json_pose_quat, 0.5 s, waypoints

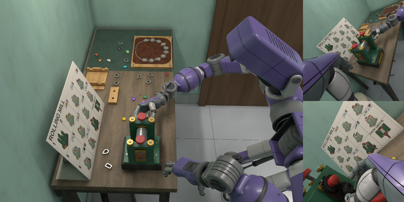R 602 -59 96, 6 100 -5, 99 -7 -10, 35, tips 15 22 124, 24 72 125, 6 72 125, -10 40 66. L 448 310 273, 0 0 -100, -77 64 0, 96, tips 15 12 123, 21 -106 124, 4 -106 125, -13 -107 122. Base. Camera 539 722 1095, 2 -67 -74, -100 -3 -1
{"right": {"position": [0.602, -0.059, 0.096], "rotation": [0.498, -0.552, -0.468, -0.477], "gripper": 0.035, "thumb": [0.015, 0.022, 0.124], "index": [0.024, 0.072, 0.125], "middle": [0.006, 0.072, 0.125], "ring": [-0.010, 0.040, 0.066]}, "left": {"position": [0.448, 0.310, 0.273], "rotation": [0.001, 0.425, -0.905, 0.000], "gripper": 0.096, "thumb": [0.015, 0.012, 0.123], "index": [0.021, -0.106, 0.124], "middle": [0.004, -0.106, 0.125], "ring": [-0.013, -0.107, 0.122]}, "base": [0.000, 0.000, 0.000]}

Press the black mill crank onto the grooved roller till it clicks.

{"right": {"position": [0.597, -0.073, 0.092], "rotation": [0.478, -0.620, -0.340, -0.521], "gripper": 0.036, "thumb": [0.014, 0.022, 0.124], "index": [0.024, 0.073, 0.125]}, "left": {"position": [0.448, 0.310, 0.272]}}
